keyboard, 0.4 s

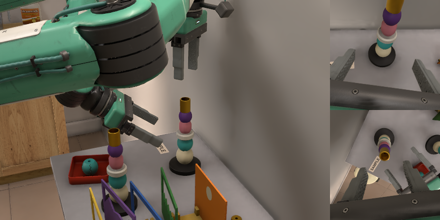R 41 335 890, -1 100 -1, -47 -1 -88, 60. L -33 482 882, 82 57 9, 11 0 -99, 98. Camera 590, -1 44 90, 100 2 0

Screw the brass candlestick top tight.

esc
